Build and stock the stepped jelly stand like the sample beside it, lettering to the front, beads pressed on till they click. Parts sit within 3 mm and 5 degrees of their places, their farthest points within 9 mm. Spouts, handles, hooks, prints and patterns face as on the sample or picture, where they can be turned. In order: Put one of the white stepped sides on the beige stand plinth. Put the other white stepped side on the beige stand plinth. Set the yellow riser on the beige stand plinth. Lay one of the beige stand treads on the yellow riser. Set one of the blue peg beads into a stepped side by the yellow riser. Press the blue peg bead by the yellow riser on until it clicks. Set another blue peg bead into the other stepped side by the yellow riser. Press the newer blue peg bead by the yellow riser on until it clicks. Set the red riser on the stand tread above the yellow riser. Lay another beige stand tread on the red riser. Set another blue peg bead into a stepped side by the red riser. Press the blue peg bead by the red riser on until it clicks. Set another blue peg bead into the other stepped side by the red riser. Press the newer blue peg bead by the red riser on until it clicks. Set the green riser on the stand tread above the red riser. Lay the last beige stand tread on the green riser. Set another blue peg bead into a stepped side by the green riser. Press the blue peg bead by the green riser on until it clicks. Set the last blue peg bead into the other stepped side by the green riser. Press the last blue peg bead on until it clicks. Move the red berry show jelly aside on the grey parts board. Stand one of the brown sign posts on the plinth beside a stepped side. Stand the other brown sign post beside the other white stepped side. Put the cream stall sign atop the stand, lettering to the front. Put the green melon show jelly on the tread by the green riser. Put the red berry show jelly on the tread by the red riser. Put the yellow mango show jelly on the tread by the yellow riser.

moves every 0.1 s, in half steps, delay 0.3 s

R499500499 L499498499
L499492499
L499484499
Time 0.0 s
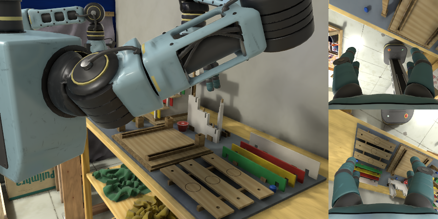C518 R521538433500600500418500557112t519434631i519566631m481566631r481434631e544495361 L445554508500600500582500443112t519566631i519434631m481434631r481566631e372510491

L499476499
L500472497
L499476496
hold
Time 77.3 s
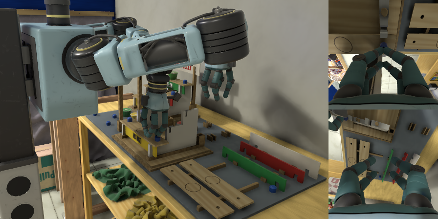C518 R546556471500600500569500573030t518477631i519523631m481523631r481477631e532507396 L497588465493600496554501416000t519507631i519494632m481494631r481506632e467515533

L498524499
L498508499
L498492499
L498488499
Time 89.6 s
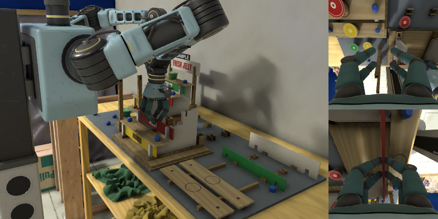C518 R497587494495600498416494447002t519491630i519509631m481510631r481491631e527499432 L497556547500600499554500416030t519523631i519477631m481477631r481523631e425506573

R501418483t500484500i500517500m500517500r500483500e492464464
R504418465t500493500i500509500m500509500
R509434443i500503500m500503500
R516464413501500498500
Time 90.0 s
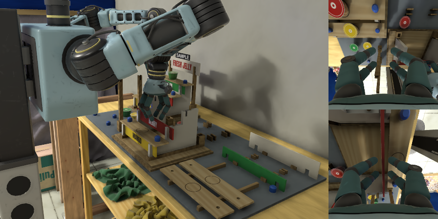C518 R497580494495600498415495447036t519473631i519525631m481525631r481475631e526495428 L497556547500600499554500416030t519523631i519477631m481477631r481523631e425506573

R521494391
R524522378
R530538374499500497500
R538548377
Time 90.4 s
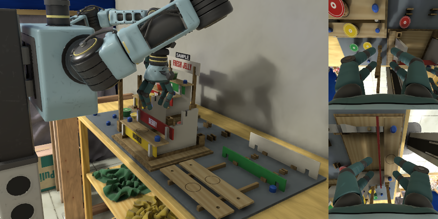C518 R499570484496600499415496447044t519470631i519530631m481530631r481469631e527492413 L497556547500600499554499416030t519523631i519477631m481477631r481523631e425506573

R546552383499500497500e491576368
R560554391e481596366
R572556398499500497500e468612371
R585556408498500495500e458610390
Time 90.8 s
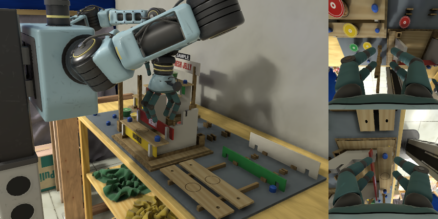C518 R505576463497600500415497447044t519470631i519530631m481530631r481469631e527500390 L497556546500600499554500416030t519523631i519477631m481477631r481523631e425506573

R595554417e453592412
R602556424498500495500
R604558431
R596564439498500495500
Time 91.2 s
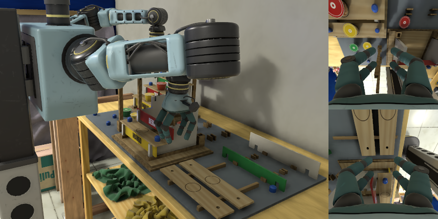C518 R518586446497600501415498447044t519470631i519530631m481530631r481469631e520519369 L497556546500600499554500416030t519523631i519477631m481477631r481523631e425506573

R583566449
R557562464
R531550478
R513530490
